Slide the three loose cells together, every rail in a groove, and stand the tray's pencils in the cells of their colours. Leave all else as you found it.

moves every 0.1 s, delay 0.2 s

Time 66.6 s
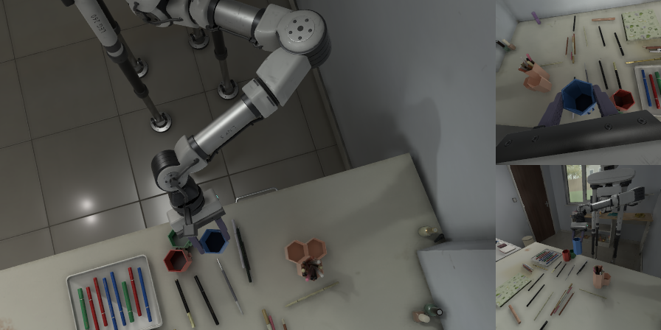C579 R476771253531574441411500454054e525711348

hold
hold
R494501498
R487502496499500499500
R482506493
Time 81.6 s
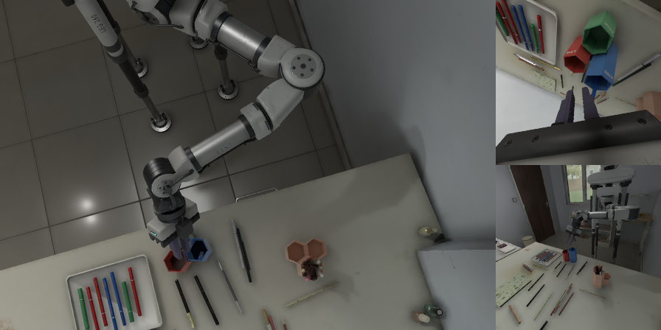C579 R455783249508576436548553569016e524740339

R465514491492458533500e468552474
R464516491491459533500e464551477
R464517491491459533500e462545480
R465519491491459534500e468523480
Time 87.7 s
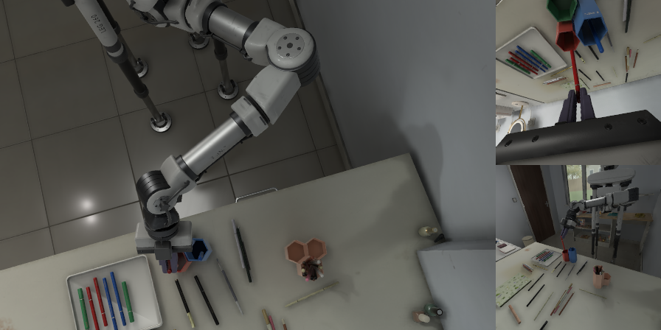C579 R454766240498578438600505503009e520711339

R499530500
R500538500
R500540500
R500535501
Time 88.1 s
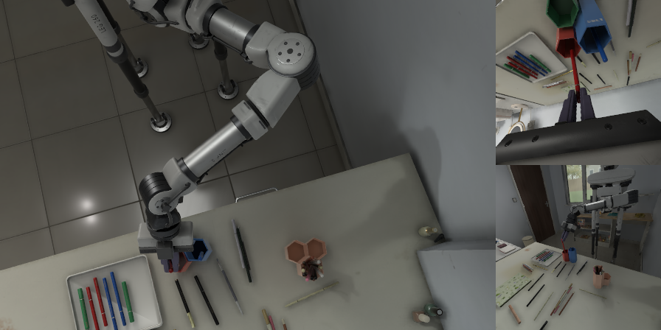C579 R454776241498578438600505503009e521717338

R500527501
R500517501
R500510500500500500510
R500504500500500500509
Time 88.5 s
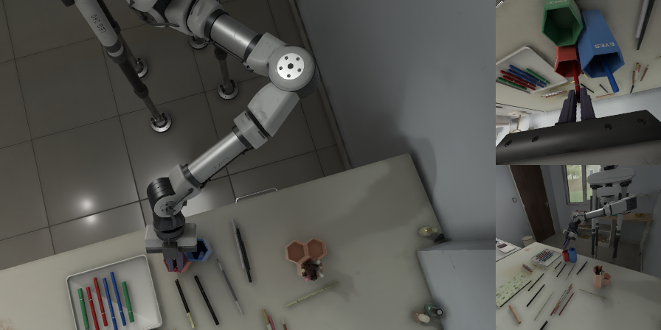C579 R454789241498578438600505503009e521723336

hold
hold
hold
hold
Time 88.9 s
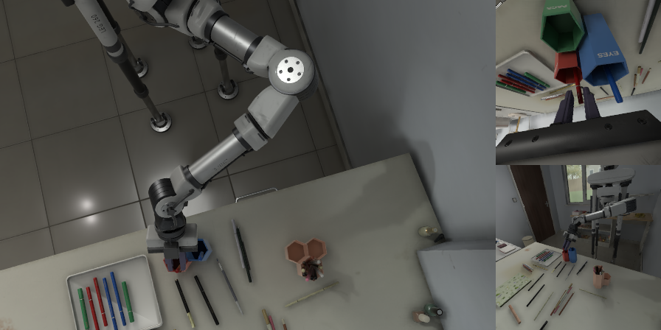C579 R454791241498578438600505503019e521724336

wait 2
R500497502
R500492504500500501500
R499486507500496503500
R498483507499490507500
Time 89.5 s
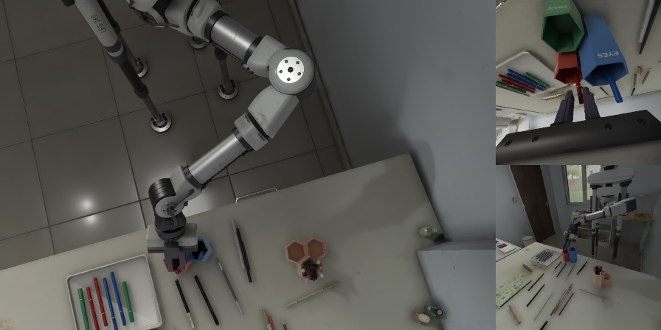C579 R454790241498578438600505503018e521723337

R495485505499481514500
R491488501499473520500
R487492497499466525500
R483496494498462528500e492532484
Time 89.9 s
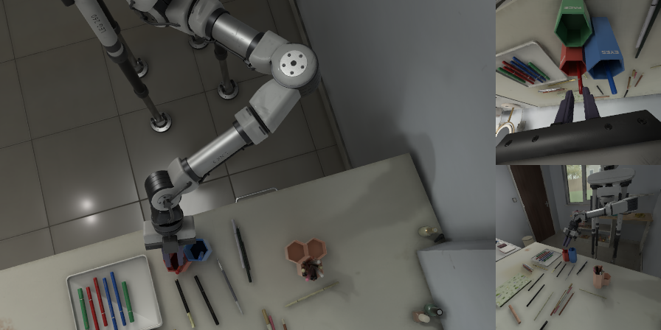C579 R452784244499577437595520522018e522725337

R480499492497460529500e487537479
R479501491496460529500
R477504490495461530500
R475507490495461530500
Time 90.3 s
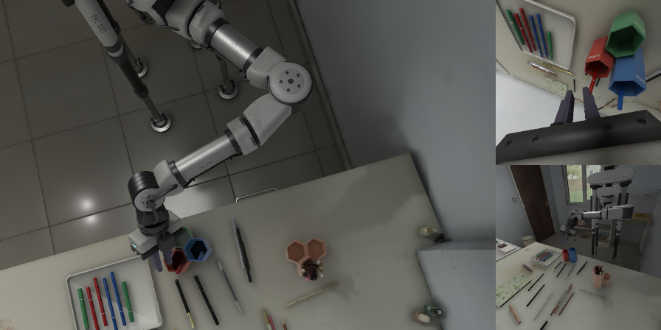C579 R445782241504576435556552564018e517739329

R474510490495461530500
R473511490494462530500
R474514490493462530500
R475516490493462531500
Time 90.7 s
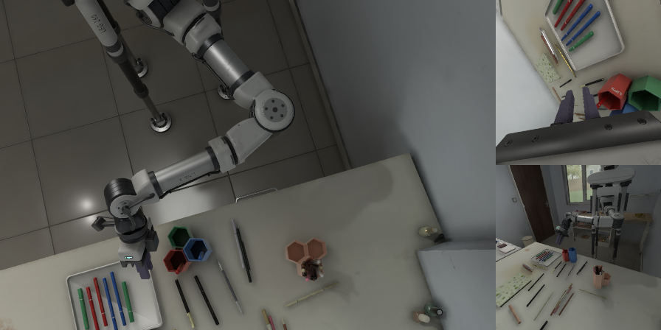C579 R434785237508574433488567573018e506755320

R476519491492462531500e470531490
R477522492492462531500e476511488
R479524492491463531500e483494487
R481525493491464531500e484493488
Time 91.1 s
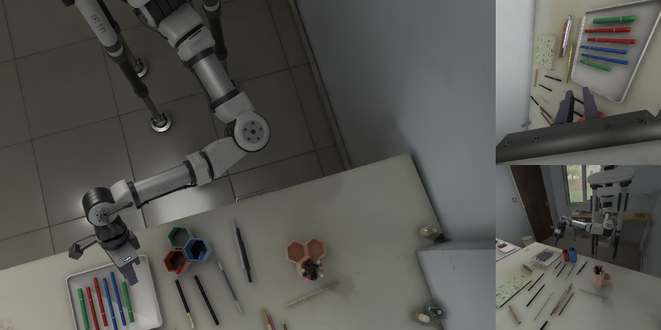C579 R424793233513572432427553542018e493766315

R485526494491466529500e486493490
R488525496491469526500e487491490
R493519497493477520500e491489492
R496512498496485513500e494493495
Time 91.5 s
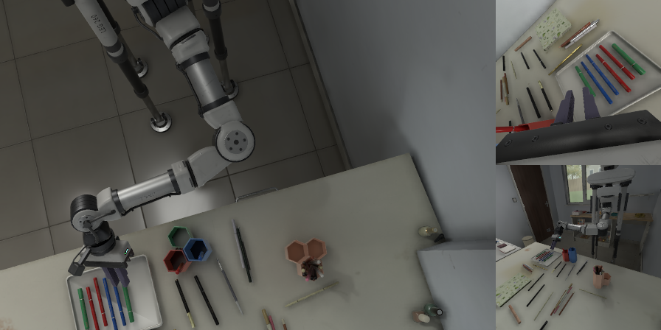C579 R417804230518570431402517493018e487763311

R499506499498493507500e498497498
hold
hold
hold
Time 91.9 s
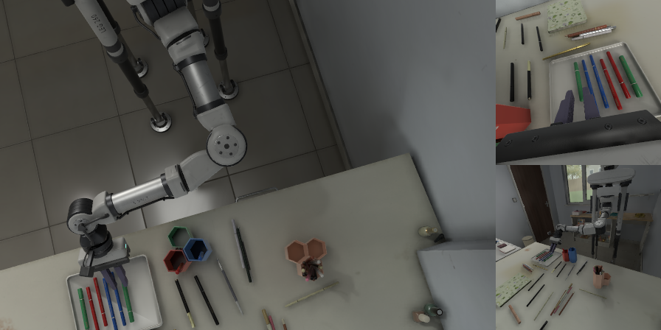C579 R415808230519569431404500473018e486761309

R501504498
R502509496
R502515495
R502518495e498499499
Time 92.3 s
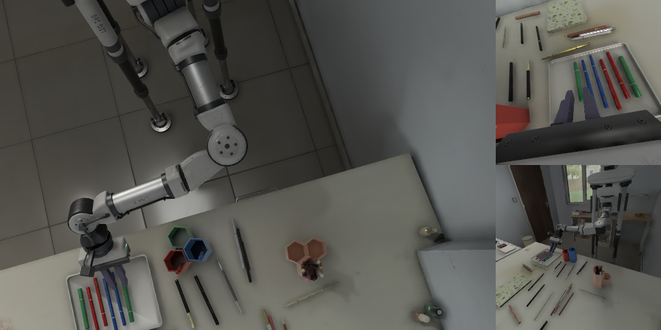C579 R415809229519569430404500474018e486762310

R501516497e497494497
R501510498e498492497
hold
hold
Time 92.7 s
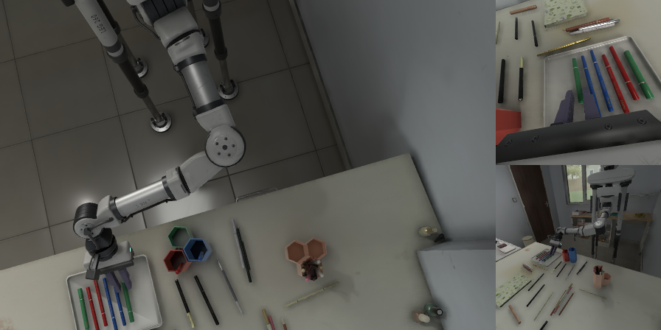C579 R416816227519569430403500474018e485761309

hold
R500500501500500500482
hold
hold
hold
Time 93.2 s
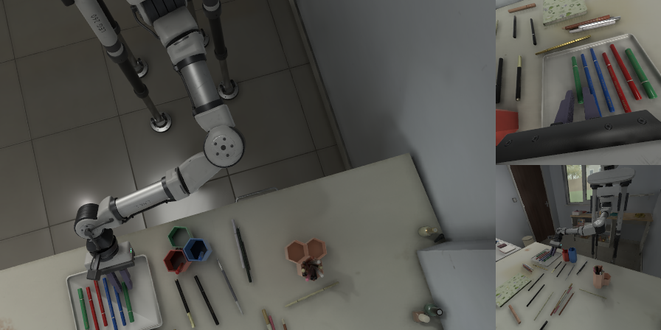C579 R416816227519569430403500474018e485760309

hold
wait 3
R500495500
R500489500501502498500
R501478501503508492500
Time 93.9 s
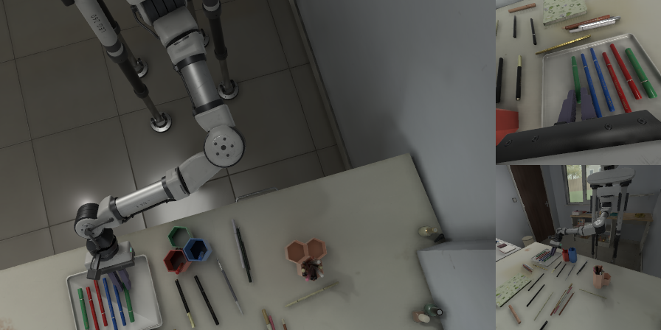C579 R416816227519569430403500474010e485760309

R503468503504515485500
R506461506506523478500
R509460509508529472500
R511464512509533468500
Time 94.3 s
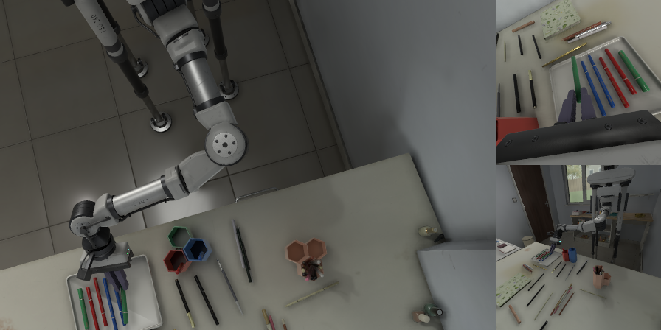C579 R417804229518569430402520494010e488748307

R513468515509534467500
R515473517509534467500
R518477519509534467500
R519481521509534467500e512448519
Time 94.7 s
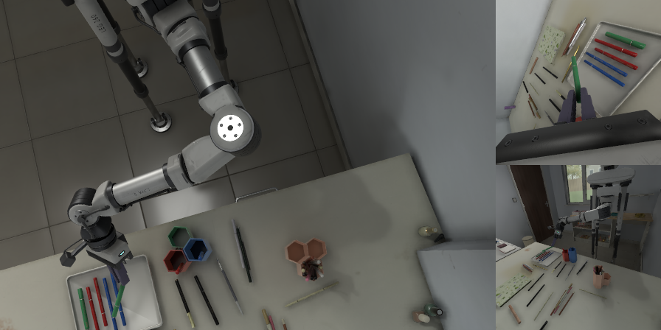C579 R423790235517569430431559542010e493726310

R520483522509534467500e514459521
R521485522508534466500e521480521
R521487522508535466500e526496521
R521489522508535466500e525496522
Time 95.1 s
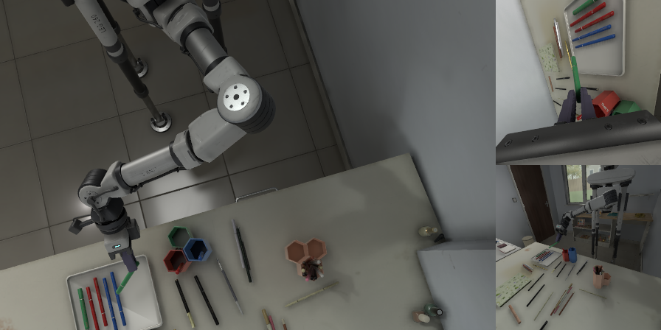C579 R431782244516570430493571570010e500711319

R520491521508534467500e523497522
R518492520508534467500e522501521
R517494519508535466500e519502520
R515497516507535466500e516501518
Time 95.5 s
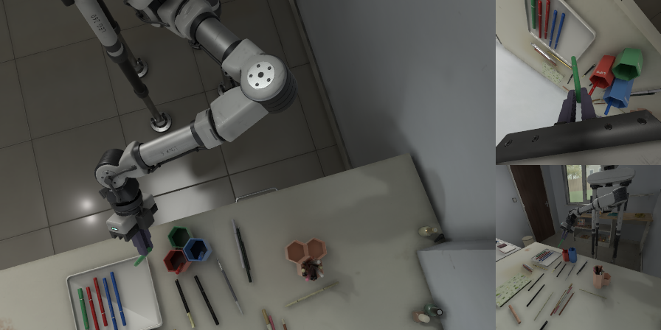C579 R439778253514570430558551563010e510710328

R513499514507534467500e514501516
R510501511507532469500e510498513
R508502508506529472500e508502510
R505502505504522479500e506501507
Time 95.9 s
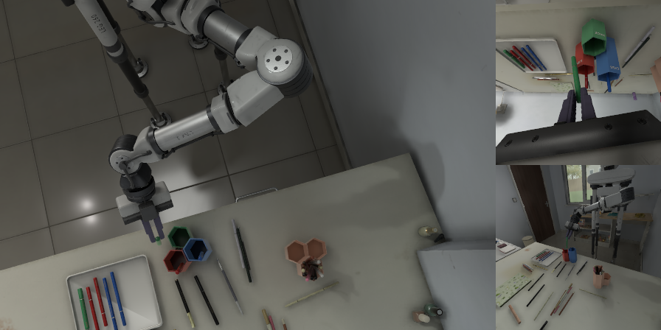C579 R445777259513570430596508527010e516710335

R503502503503514487500e500497503
R501501501502506493500
hold
R500500500
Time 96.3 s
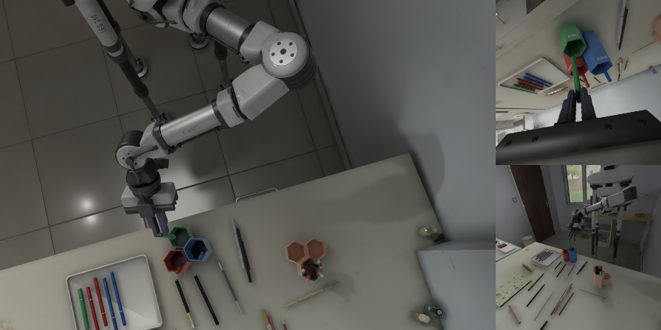C579 R447778261513571431599486504010e517709337

hold
R500501500
R500505501500501501500
R500511501
R500522501499500502500
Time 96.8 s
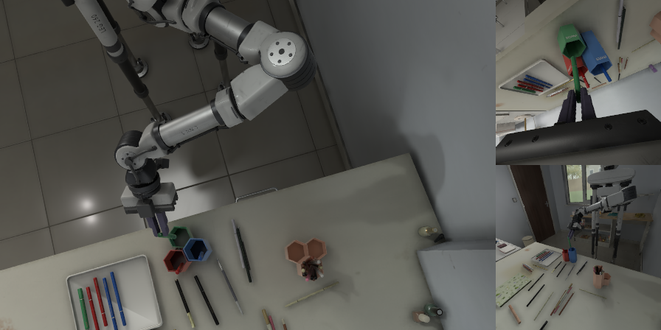C579 R446779261513571431599486504010e518709337

R499532501
R500535501
R500530500
R500521500
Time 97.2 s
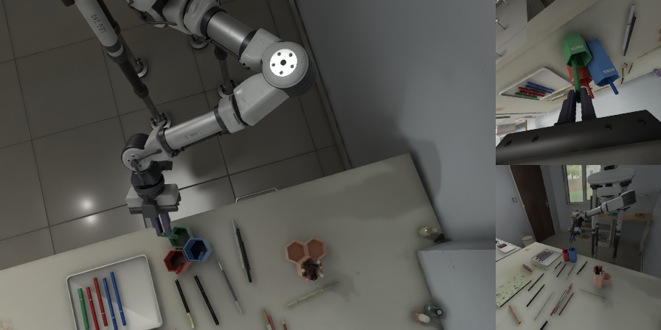C579 R447791261512571430599488504010e518717334

R500512500500500501510
R500504500500500501507
R500501500
hold
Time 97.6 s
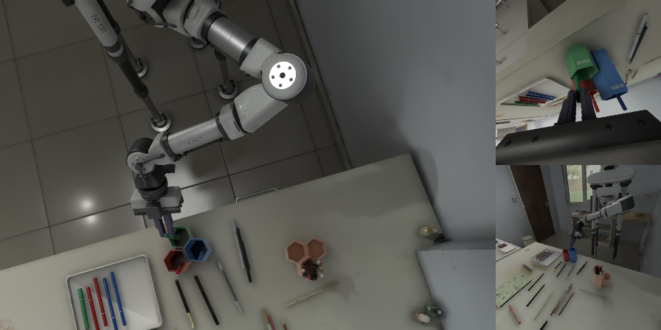C579 R446797261511571430599488504017e518721333

hold
hold
hold
hold
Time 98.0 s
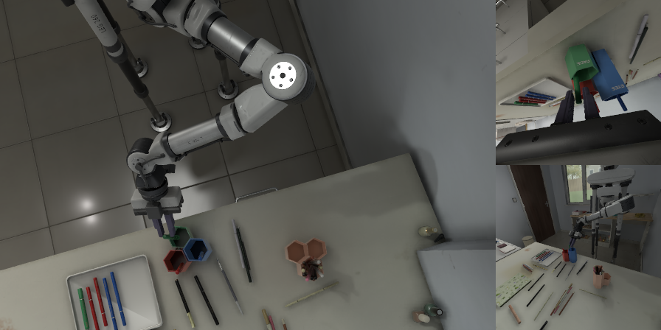C579 R446797261511571430599488504017e518721333

R500496503
R499492506
R498486508500496504500
R495482508499490509500
R493481503497481517500
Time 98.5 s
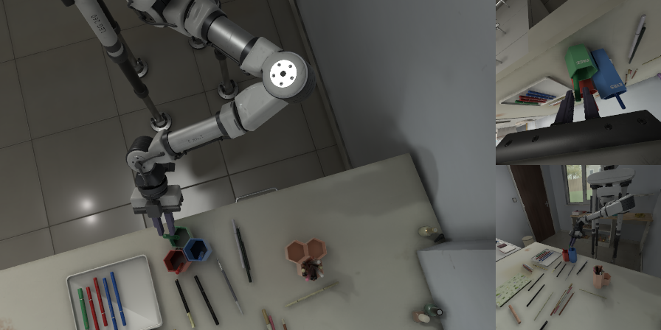C579 R446794263511571430599489504017e519720334

R489482497495474524500e501530494
R486485491494468530500e496539488
R483488488493465533500
R481492485493463534500
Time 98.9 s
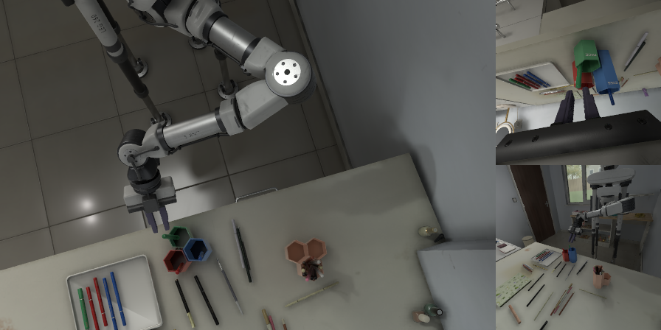C579 R443786263512571430593517533017e519729332

R478495484493463534500
R476498482492464534500
R475501481491464534500e472535479
R475505481491463534500e472513478
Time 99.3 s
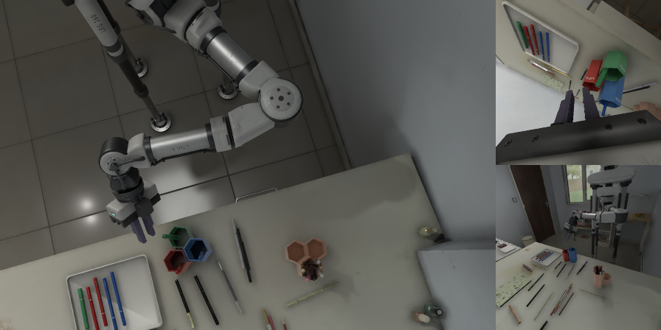C579 R434783257515571431545557568017e511747323

R474508480491463534500e471498477
R474511480491464534500e473499480
R474515481491464535500e472502482
R476518482490463535500e473503484
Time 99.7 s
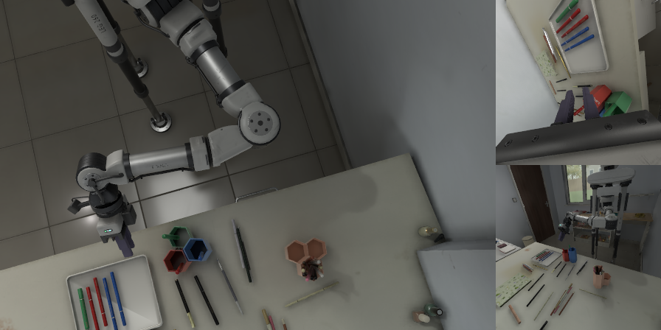C579 R423786248517570431475571566017e499751314

R477521483490463534500e475503486
R479524485490464534500e475510489
R482527486490464534500e478513492
R485529489490466532500e481512494
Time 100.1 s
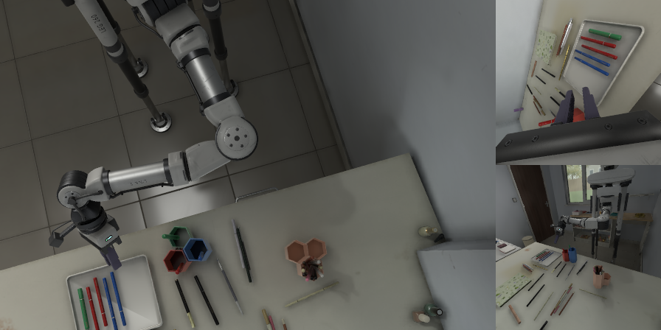C579 R413794241519570431417549527017e487753308

R488527491491470529500e484507495
R492521494493478521500e489506497
R496513497495485514500e493503498
R498507499e497501499
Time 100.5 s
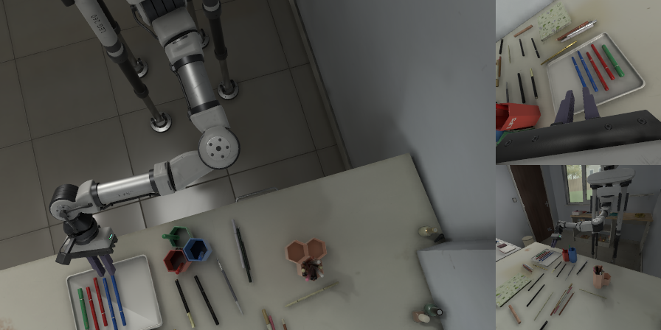C579 R408805236521570432403509480017e480757306

R500502500499498502500
R500500500
hold
R500500500
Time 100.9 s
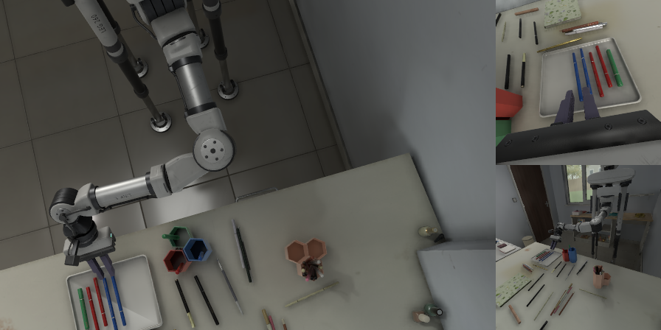C579 R407808236521569431404500470017e480757306

R502504498
R503510496
R503516495
R503520495
R502517497
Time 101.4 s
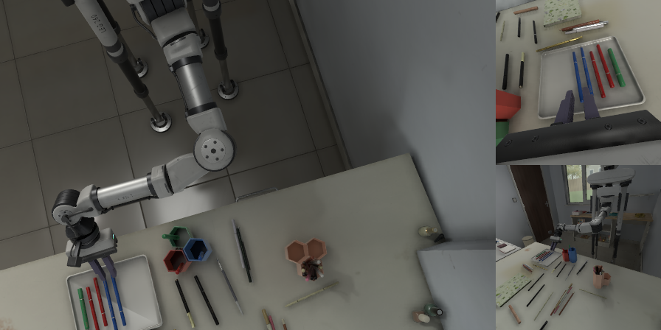C579 R408812235521569431404500470017e479759306

R501511499
hold
hold
R500500500
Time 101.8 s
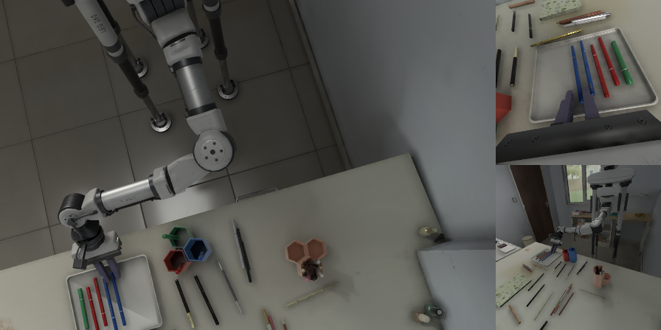C579 R408817234521569431404500471017e479761307

R500500500500500500483
hold
hold
hold
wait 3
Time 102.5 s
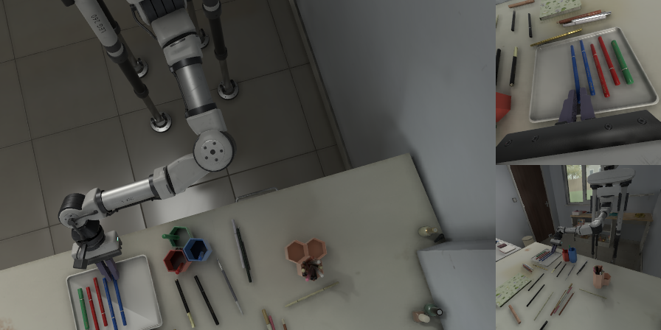C579 R408817234521569431404500471008e479761307

hold
R500495500500501499500
R501488500501503497500
R504476501503509491500
R508466502505517484500
R514459505508526476500
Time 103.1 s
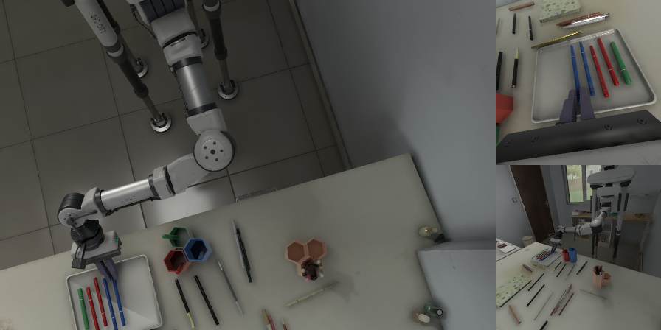C579 R408813234521570431404504474008e480757306

R519456507510532469500
R524456509511536465500
R527459510511537464500
R531462511511537464500
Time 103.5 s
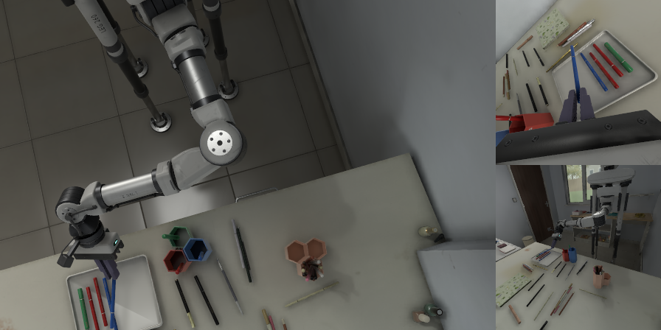C579 R415796236520569431410540514008e488735307

R533464512511537464500
R535466513511537464500e525451530
R536468513511537464500e533475532
R536470513511537464500e536492532
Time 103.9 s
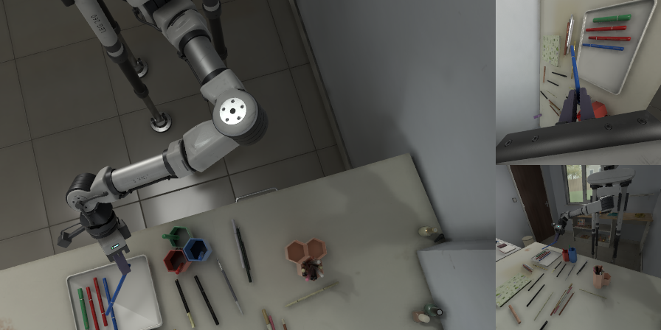C579 R428780241519570431461570560008e498711317

R536471513510537464500e535499532
R535471513510538464500e532500533
R533473512510538464500e527499532
R530474510509538464500e522495531
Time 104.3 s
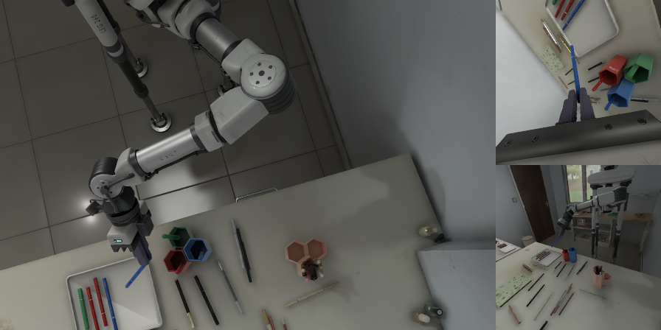C579 R443767247518570431534561571008e513709331

R526475509509537464500e518494528
R522477508509535466500e515500522
R517480506508532469500e510497518
R511485504506524477500e506493514
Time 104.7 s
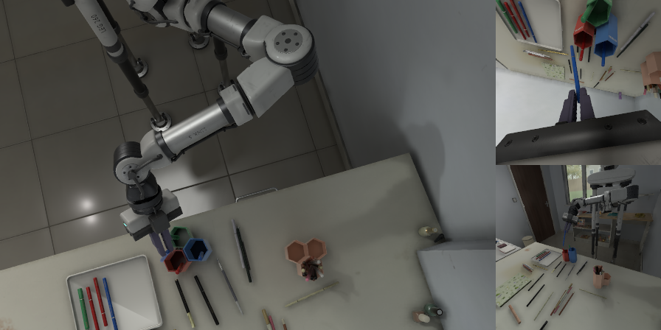C579 R455756251516571431588520542008e521708343

R506490502503515485500e503497507
R503495501501507493500e502503502
R501499500
hold
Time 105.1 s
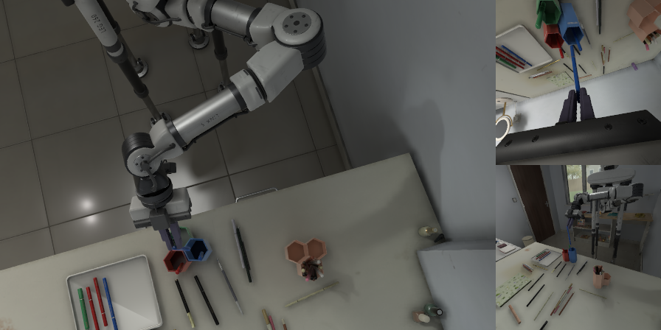C579 R459751253516571431599490513008e523707347

R499500500500500500500
R500501500
R500505500
R499510500500500501500
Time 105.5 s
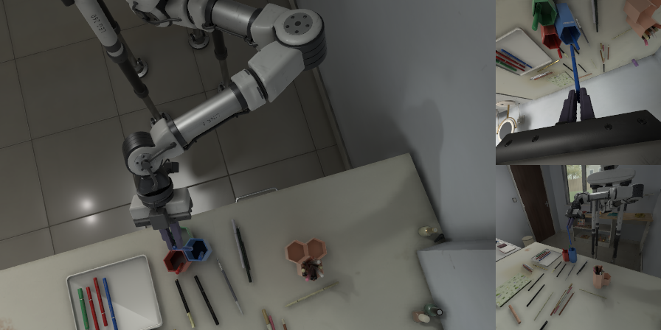C579 R459751253516571431599490513008e523707347

R499522500
R500533499500500501500
R500541499
R500545500
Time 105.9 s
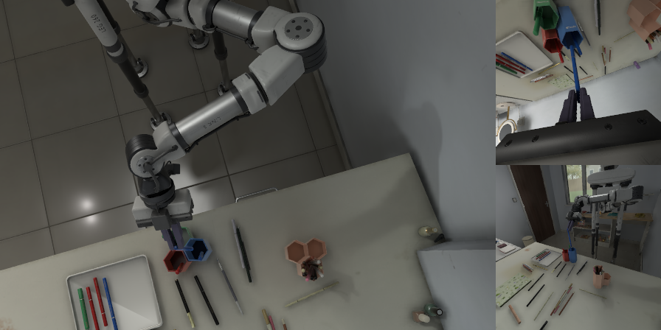C579 R459759253515571431599491513008e524711346

R500547501
R500545501e502527493
R499538501e502526494
R500530500
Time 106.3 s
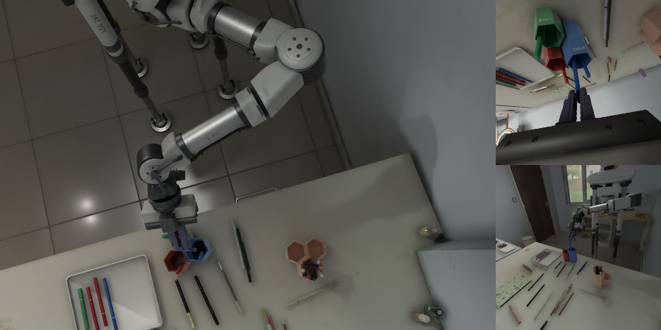C579 R459778253515571431599491513008e525721343

R500520500
R500511500500500500510
R500504500500500500508
hold
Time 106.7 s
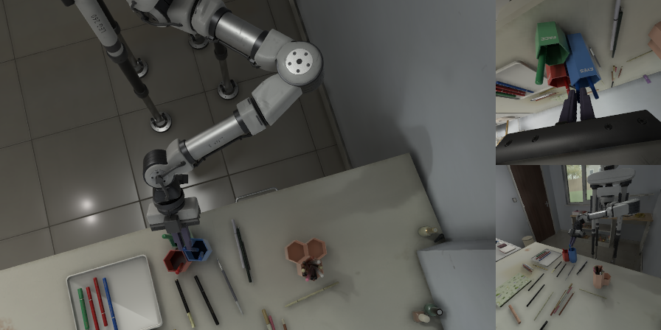C579 R459788253515571431599491512008e525727341

hold
hold
hold
hold
hold
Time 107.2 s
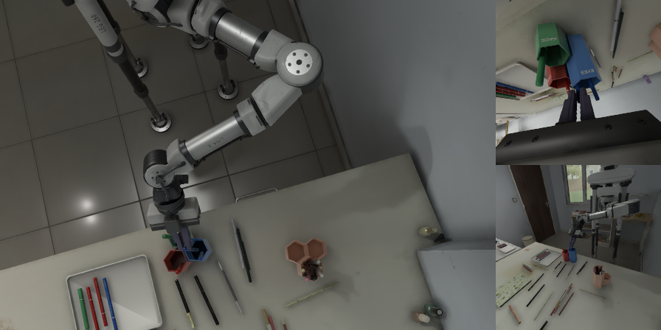C579 R459788253515571431599491513010e525727341

R500500500
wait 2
R500497503
R499493505500499501500
R496487508499496504500
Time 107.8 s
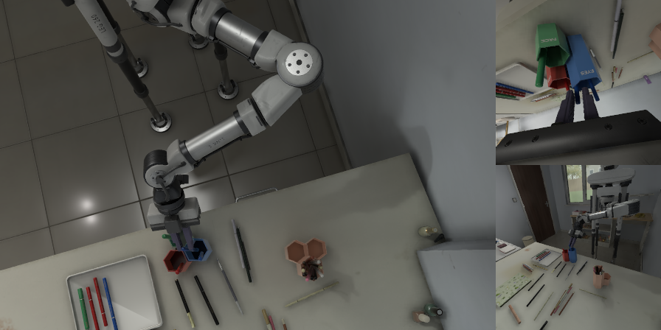C579 R459788253515571431599491512016e525727341

R494483508498491508500
R490482504496483516500
R485485499494476524500
R479489494493470530500
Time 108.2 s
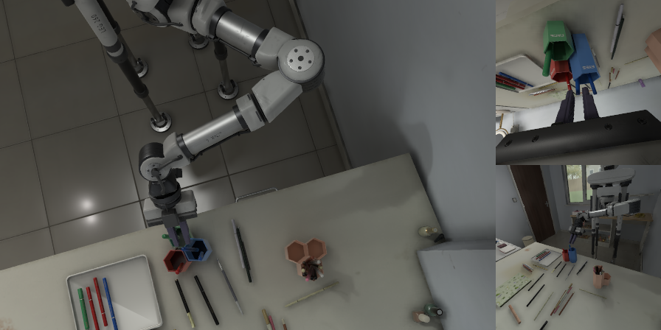C579 R457781256516570431597504526016e525728341

R475492490492466532500
R472496487492464533500e477540470
R469499486491464534500e470543469
R466503485491465534500e465543470
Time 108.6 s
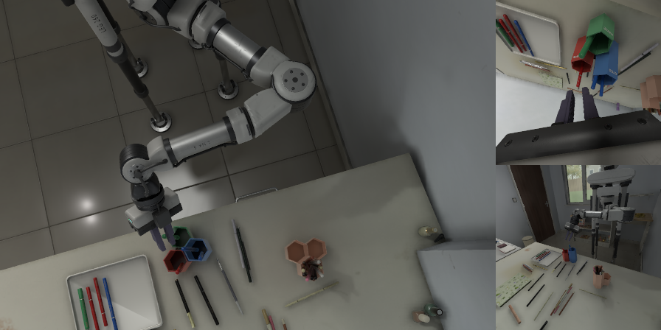C579 R447777252516570431563546562016e519742332

R464506484491465533500e467522471
R463510484491465533500e469501472
R463512484490465533500e468492473
R463516483490465534500e466495475
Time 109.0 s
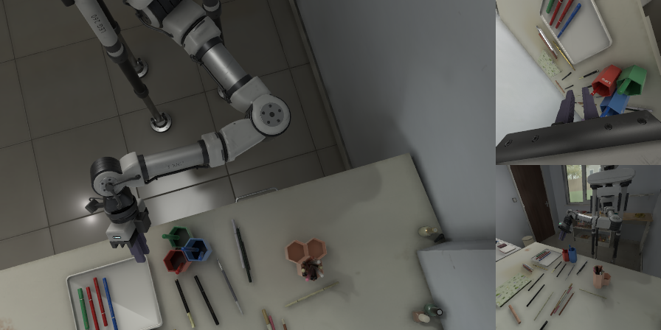C579 R432780246518570431498570571016e505752319

R463519483490465534500e467499478
R465522485490465534500e466505481
R467525486490465534500e469509485
R470530488490465535500e471510488
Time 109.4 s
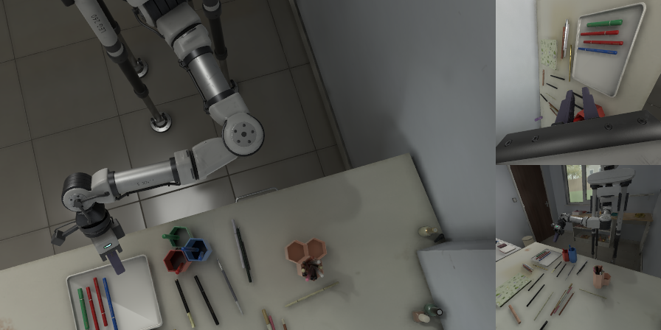C579 R417788239519570431434561543016e491752310

R473532489490465534500e473508490
R478532491491467532500e476506492
R483531492491471528500e480506494
R489524495493479521500e486504496
